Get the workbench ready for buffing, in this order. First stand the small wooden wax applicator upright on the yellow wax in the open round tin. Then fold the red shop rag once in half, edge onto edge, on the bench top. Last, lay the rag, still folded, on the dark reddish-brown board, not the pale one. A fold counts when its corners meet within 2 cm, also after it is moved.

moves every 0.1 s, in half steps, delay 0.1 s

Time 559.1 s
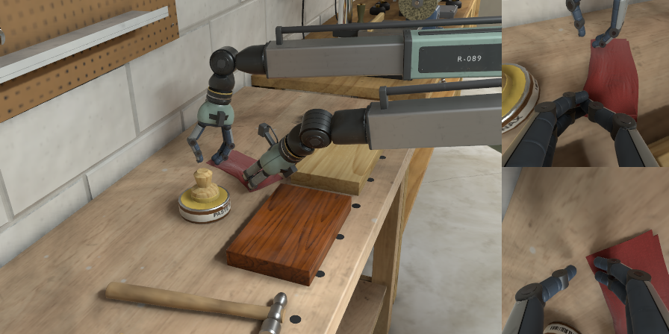C528 R467648544476597493591525533025t500478645i512520647m488521647e506588543 L496648513447570548571506570000t500501644i512496646m488497645e551601476

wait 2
R500504500m500501500
hold
R500502500 L500500497
R500488500i500502500m500501500 L503488494
R500472500500496500500 L507472490
R506462497503486500500m500500501 L515454483500494497500
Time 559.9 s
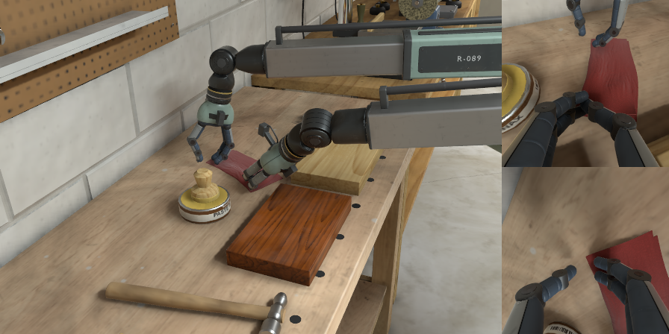C528 R467647544476597493591525534026t500478645i512521647m488521647e506586543 L496647512447571548571506570000t500501644i512496646m488496646e552600475

R511464495504476499500i500499500m500499500 L519448479500490494500
R511476495504478499500 L516460482500490494500
L509478489
Lt500496497i500504498m500504498
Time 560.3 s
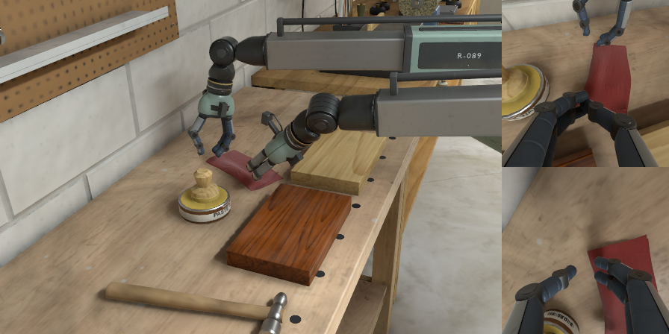C528 R469642544478597492586524545025t500478645i512521647m488520647e507582543 L499640509447572545568504573000t500501644i512496646m488496646e555593474

Lt500501500i500501500m500501500
Lt500503500i500499500m500499500
Rt500497500i500503499m500503500 L501498499t500501500
R509494497503488500500t500485500i500515499m500515500 L510482488502490493500t500505501i500495501m500495501
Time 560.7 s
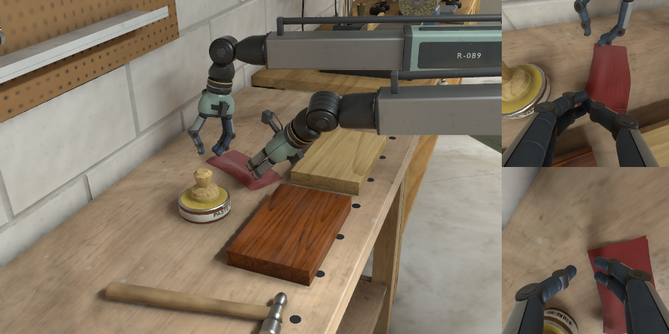C528 R469642544478597492586524545025t500478645i512521647m488521647e507582543 L499640509447572545568504573000t500504644i512495646m488495646e555593474

R514490495504472499500t500481500i500519500m500519500 L522462474502478487500t500517501i500484501m500484501
R520486492506460497500 L532444461502466482500t500525501i500481501m500482501
R521486493506456497500 L535440458501462477500t500525500i500478500m500478500
R523486492506456497500 L532446458502462476500t500516500m500484500
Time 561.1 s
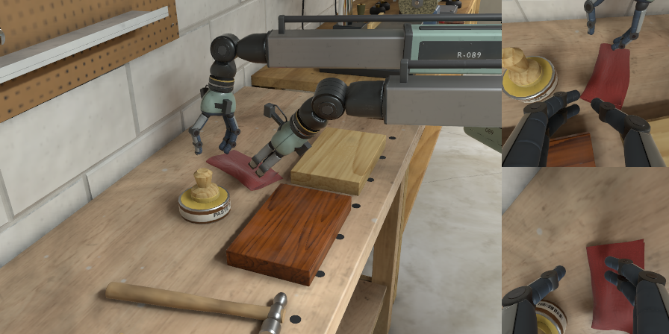C528 R471641543480598491576521561061t500460645i512538647m488538647e508581543 L503633504447577537555498583029t500525646i512478647m488479647e559585473

R521488493507454499500m500502500 L529452461502462476500t500507500
R523488492509454497500 L525462462501462477500
R521488491509454497500 L522468465501462477500
R521488491507454496500 L521472467501462477500
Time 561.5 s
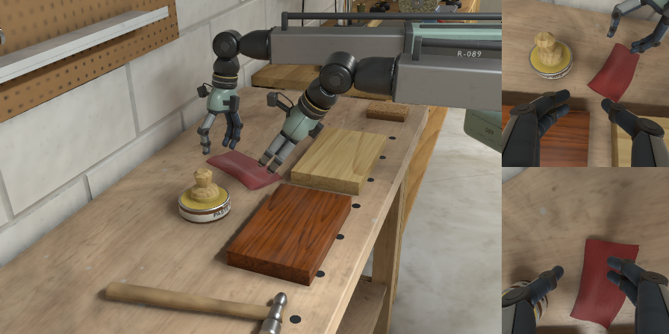C528 R475639542484598490557517581063t500459645i512539647m488540647e509579542 L508626497452583526534490594046t500532646i512469647m488469647e561575473

R521488491506456497500 L519474468501462477500
R523490489506456497500 L516476468501462477500
R523490489507456499500 L515480469501462477500
R523492486509454497500 L515482469502462476500
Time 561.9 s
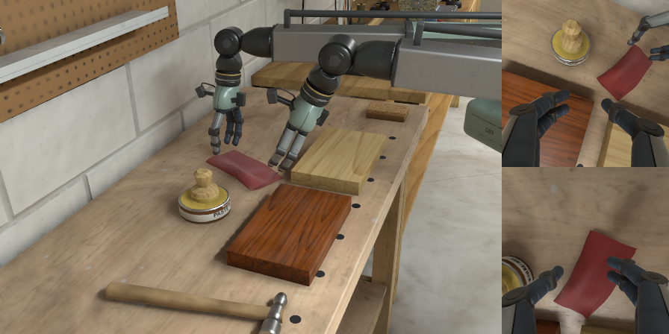C528 R479637540488599490533513593063t500459645i512539647m488540647e511577541 L511622492459590516510487599046t500532646i512469647m488469647e560569473

R523494486507454496500 L515484469502462476500
R524498485507454496500 L515484469502462476500
R524500485506454497500 L515484469501462477500
R525500482507456499500 L512482469501462477500
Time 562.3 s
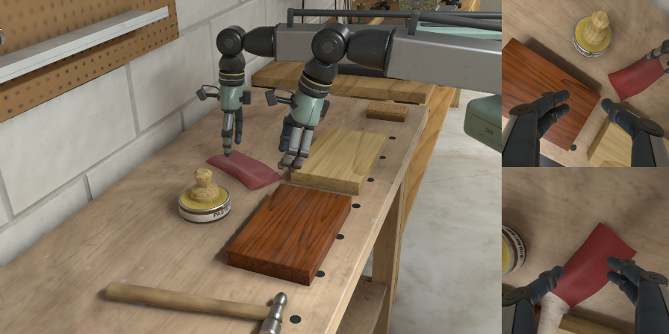C528 R483637538493599492506508599063t500459645i512539647m488540647e512577538 L514620486469595509485486598046t500532646i512469647m488469647e556565473

R526502481509456497500 L512484469501462477500
R525504479509456497500 L512484469501464477500
R527506480507454496500 L515486469501464477500
R526506478506454497500 L513486473502468482500
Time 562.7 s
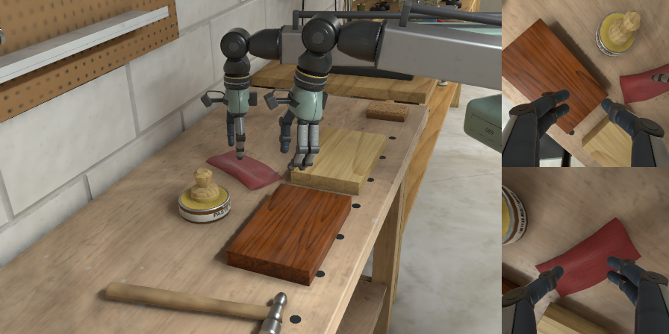C528 R487638535496600495479504598063t500459645i512539647m488540647e515577534 L516617481480598504462489592046t500532646i512469647m488469647e552561471

R527506480506454497500 L510488479502474484500
R527506480509456497500
R526506481509456497500 L502496493500494494500
R522504482506462497500
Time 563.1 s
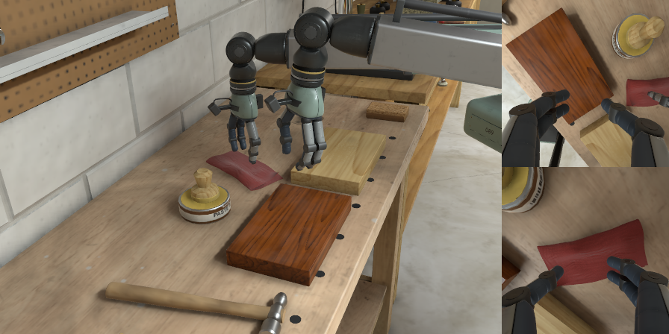C528 R492640532498600499453500588063t500459645i512539647m488540647e518579529 L517616478487599502451491587046t500532646i512469647m488469647e549559470

R516502485504470499500
R510500490501482499500
R506500494
hold
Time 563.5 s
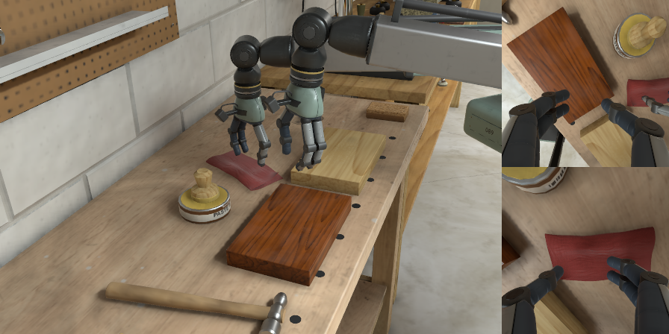C528 R494640530499600500441499581063t500459645i512539647m488540647e520579527 L517616478488599502451492587046t500532646i512469647m488469647e549559470

hold
hold
R503510497500506500500
R504522499500510500500
R506530497500512500500
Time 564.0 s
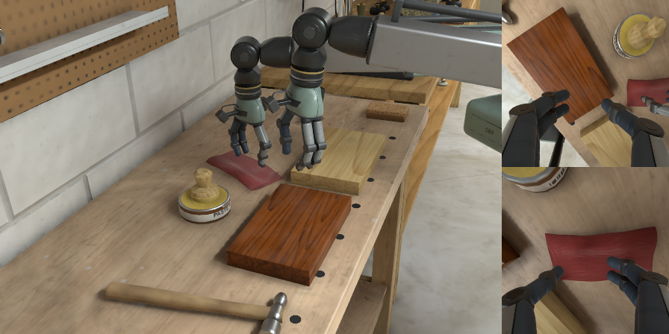C528 R495642530499600500443500582063t500459645i512539647m488540647e520581527 L517616478487599502451492587046t500532646i512469647m488469647e549559470

R504532499500510500500
R504528499
R501524499
R501514499
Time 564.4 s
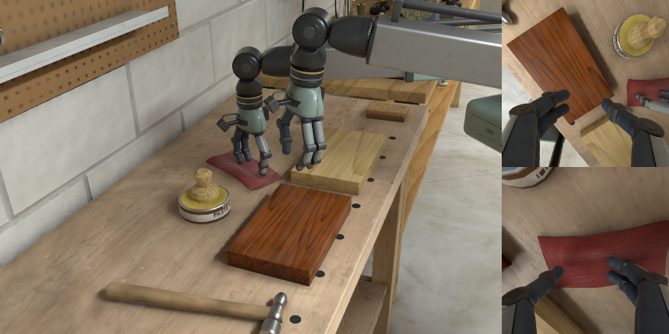C528 R495647530500600500447500585063t500459645i512539647m488540647e520585527 L517616478487599502451492587046t500532646i512469647m488469647e549559470

R501506499
hold
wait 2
R500500500 L501498499
R500502500
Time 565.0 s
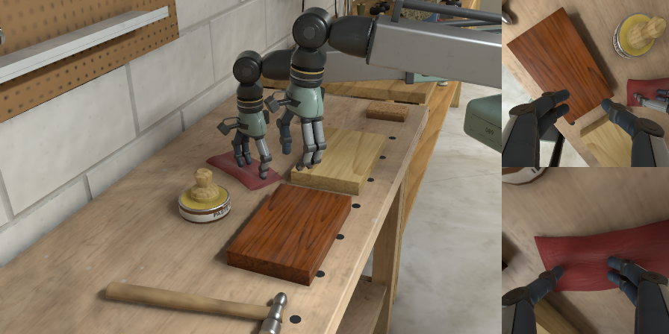C528 R495649530500600500447500585063t500459645i512539647m488540647e520586527 L517616478487599502451492587046t500532646i512469647m488469647e549559470

R500504500
R501504499
R501504499
R501506499
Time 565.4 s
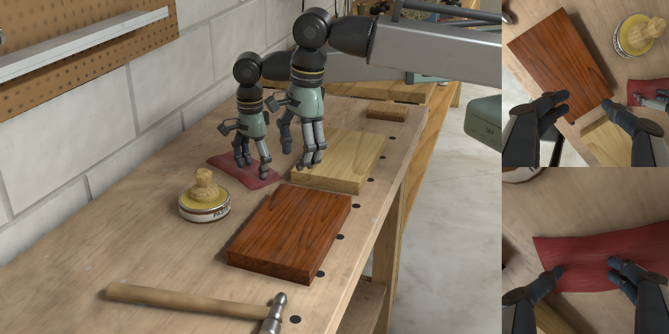C528 R495649530499600500447499585063t500459645i512539647m488540647e520587527 L517616478487599502451492587046t500532646i512469647m488469647e549559470

R501504499
hold
Ri500501499
Rt500499500
hold
Ri500501500
hold
R501502499500500500500
Ri500500501
R501504499503500500500
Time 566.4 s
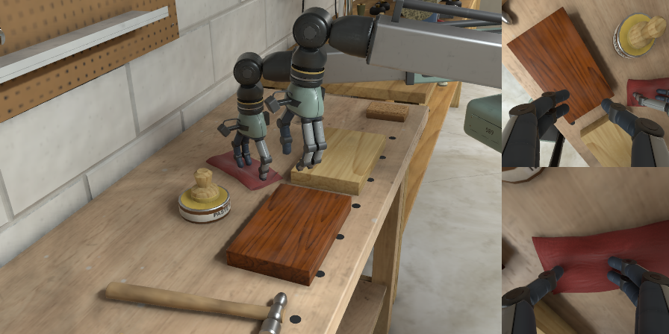C528 R495649530499600501447499585064t500459645i512540646m488540646e521587526 L517616478487599502451492587046t500532646i512469647m488469647e549559470

hold
R501502499t500499501
R500502500500500500500
hold
Rt500498500
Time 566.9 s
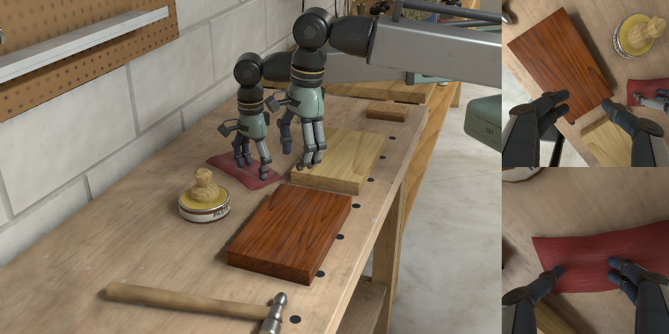C528 R495649530499600502447498585064t500459646i512540647m488540647e521587526 L517616478487599502451492587046t500532646i512469647m488469647e549559470

hold
R501504499i500500499
hold
hold
Rm500501500
Rt500509500i500494500m500493500
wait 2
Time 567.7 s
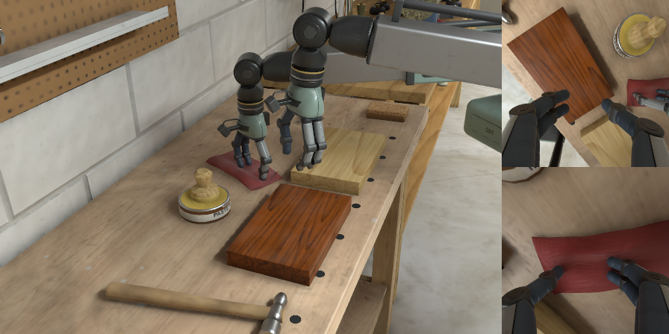C528 R495649530499600502447498585057t500463646i512536646m488537647e521587526 L517616478487599502451492587046t500532646i512469647m488469647e549559470

Rt500506500i500495501m500494500
Ri500495501m500494500
hold
hold
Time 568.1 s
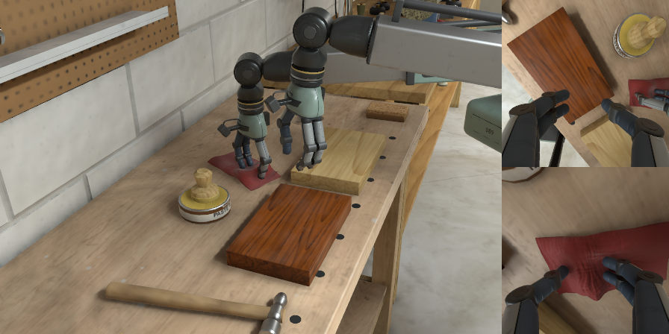C528 R495649530499600502447498585048t500467646i512532647m488532647e521587526 L517616478487599502451492587046t500532646i512469647m488469647e549559470

Rt500502500
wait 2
Rt500505501i500496501m500497501
hold
Rt500506501i500496501m500496501
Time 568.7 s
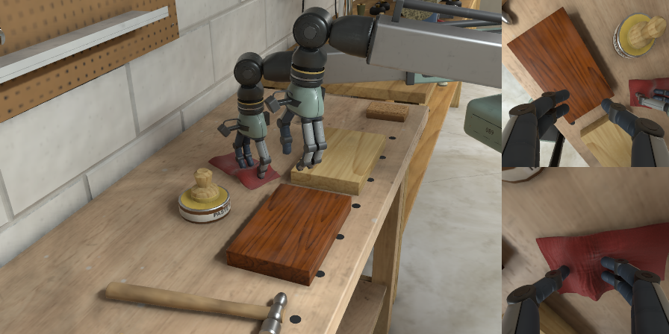C528 R495649530499600502447498585043t500470646i512529648m488531647e521587526 L518616478487599502451492587046t500532646i512469647m488469647e549559470

Rt500507500i500494500m500495501
Rt500507500i500494500
Rt500508500i500494500m500494500
Rt500508499i500494499
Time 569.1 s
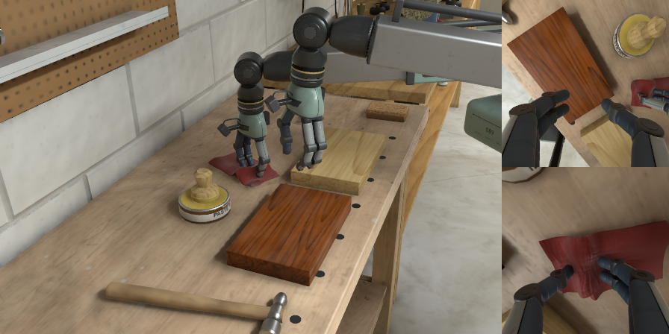C528 R495649530499600502447498585033t500476647i512525648m488528648e521587526 L518616478487599502451492587046t500532646i512469647m488469647e549559470

Rt500508499i500494499m500494500
Ri500494499m500494500
Ri500494499
Ri500494499m500494499
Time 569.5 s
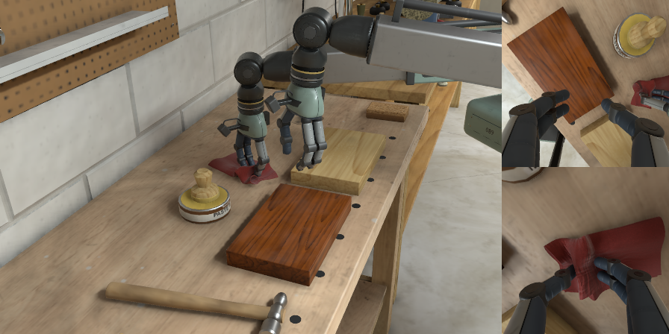C528 R495649530499600502447498585022t500482646i512519647m488524648e521587526 L517616478487599502451492587046t500532646i512469647m488469647e549559470

Rm500494499
Rm500494500
Rm500495500
Rm500495500
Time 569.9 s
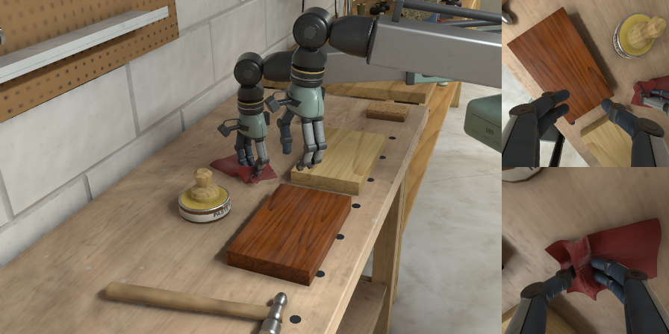C528 R495649530499600502447498585017t500483646i512516647m488519647e521587526 L517616478487599502451492587046t500532646i512469647m488469647e549559470

Rm500495500
hold
hold
hold
hold
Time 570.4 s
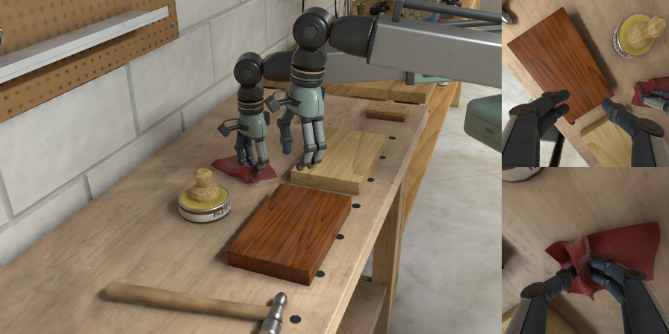C528 R495649530499600502447498585015t500483646i512515647m488516647e521587526 L517616478487599502451492587046t500532646i512469647m488469647e549559470

Rt500505500i500495500m500494500
hold
R501502499t500505500i500495500m500494500
Rt500506500i500495500m500498500
Rt500506499i500494499m500499499
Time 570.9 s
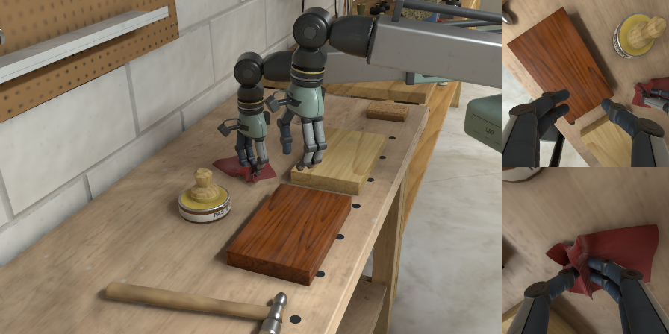C528 R495649530499600502447498585008t500487646i512511647m488513648e521587526 L517616478487599502451492587046t500532646i512469647m488469647e549559470

Rt500502499
Ri500494499
Ri500494499
Rm500499500
Rt500504498i500497498m500498499
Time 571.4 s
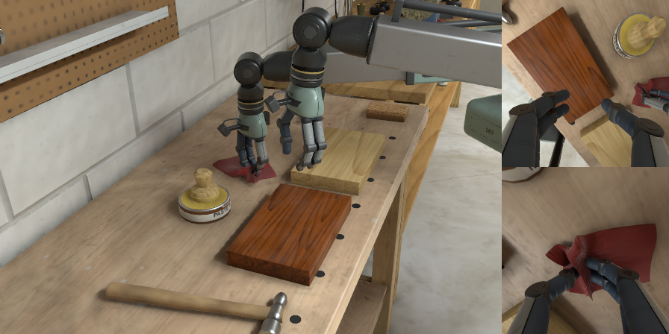C528 R495649530499600502447498585006t500487646i512508647m488513647e521587526 L517616478487599502451492587046t500532646i512469647m488469647e549559470

R500502497t500510496i500493497m500493498
Rt500515494i500489495m500489496
Rt500515493i500488495m500488496
hold
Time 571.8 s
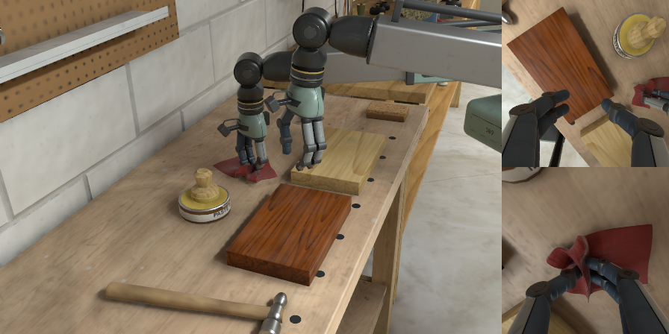C528 R495649530499600502447498585002t500490645i512508646m488511646e521587526 L517616478487599502451492587046t500532646i512469647m488469647e549559470

R501502499
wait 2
R501492499
R501480499
R501472499
R500466497
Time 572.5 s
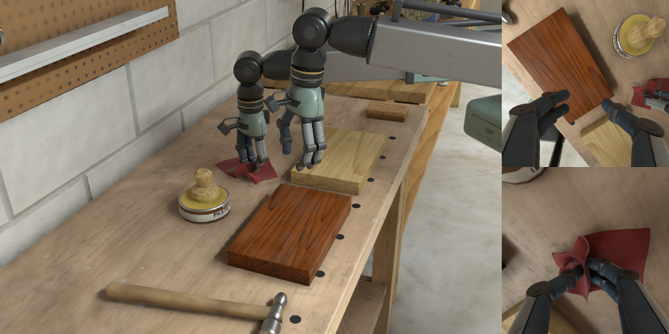C528 R495647530499600502447498585002t500490645i512508647m488510646e521585526 L517616478487599502451492587046t500532646i512469647m488469647e549559470

R501468499
R500468497
R500478500
hold
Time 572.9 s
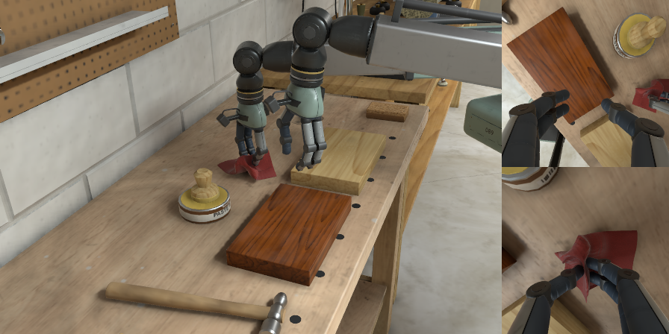C528 R495642530499600502447498585002t500490645i512508647m488510646e521581526 L517616478487599502451492587046t500532646i512469647m488469647e549559470

R501496499
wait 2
R500482500 L506498478500502500500
R500464503 L513496452499504499500
R498442504 L519494418499506496500
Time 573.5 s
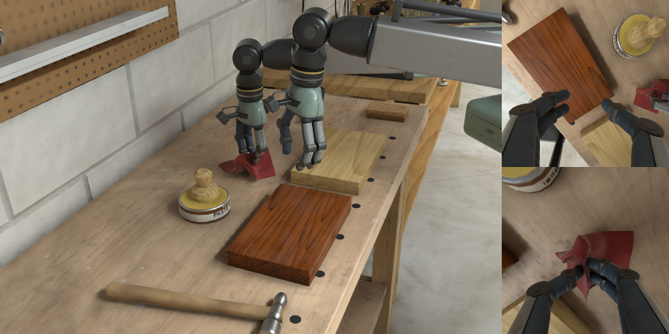C528 R495641530499600502447498585002t500490645i512508647m488510646e521579526 L518616477488599502451492587046t500532646i512469647m488469647e550559467

R498428504 L524494397499508496500
R498420504500502500500 L526494385499508493500
R500418503500504500500 L527494380499508493500
R506414494500512500500 L526494379497510494500
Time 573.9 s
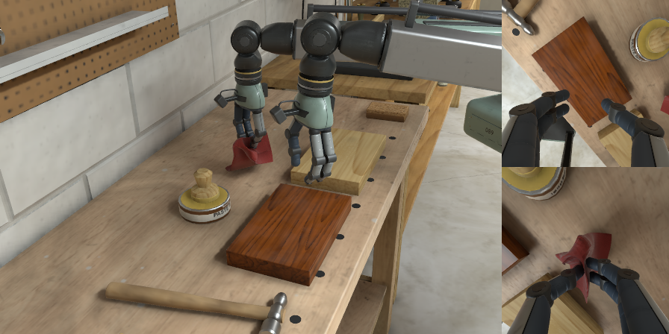C528 R495629531499600502447498585002t500490645i512508647m488510646e520568527 L522615459491600502455494589046t500532646i512469647m488469647e552558452

R513412485500518500500 L527494378497510494500
R521412469500526500500 L529494379497510494500
R527420458500532500500 L527494380497508494500
R534438443500538500500 L527494380497510494500
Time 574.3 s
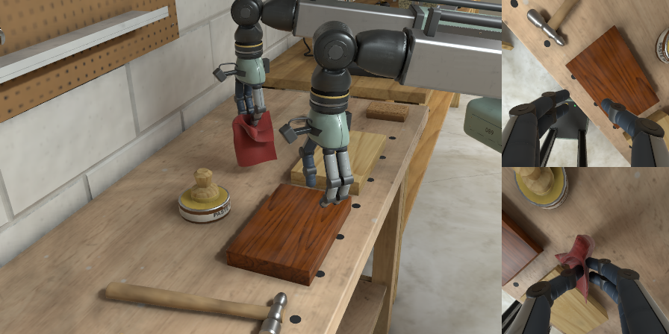C528 R497614528499600502458498591002t500490645i512508647m488510646e523556523 L526615438494600502460496592046t500532646i512469647m488469647e555558434

R539458430500542500500 L526494385497510494500
R543478421500544500500 L522494402497508494500
R546490415499544499500 L519496424497506494500
R548496414499544499500m500491496 L510496455
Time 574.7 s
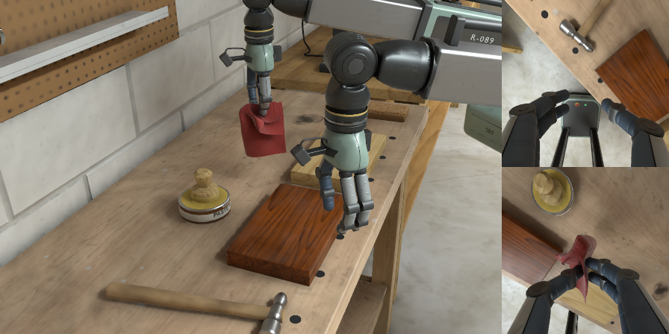C528 R504607516499600502482498598001t500490645i512508647m488510646e529551513 L531614420498600501465499594046t500532646i512469647m488469647e557557420

R546498412500542500500 L505498479
R545498413500542500500
R545498413500542500500
R546498415497544500500
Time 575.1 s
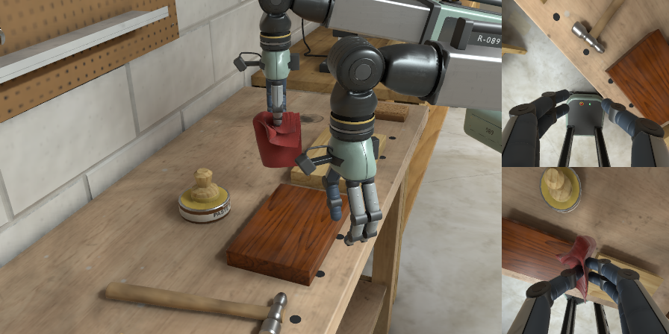C528 R511607501500600502507498600001t500490645i512508647m488510646e537552500 L532614415499600500466500594046t500532646i512469647m488469647e557557418

R546500415497542500500
R542500422499540501500
R537500432500534500500
R528498446500526500500
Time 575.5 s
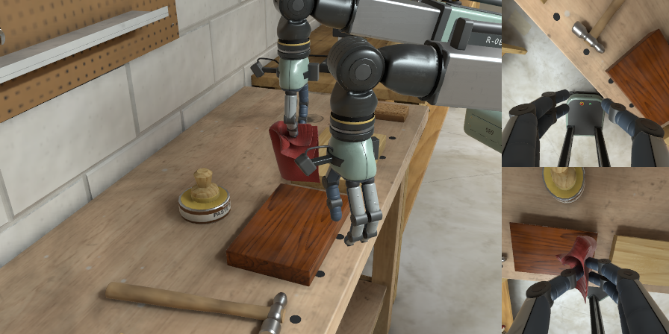C528 R519607486500600502532499595001t500490645i512508647m488510646e544552489 L532614415499600500466500594046t500532646i512469647m488469647e557557418

R521498461499520499500
R512498478
hold
hold
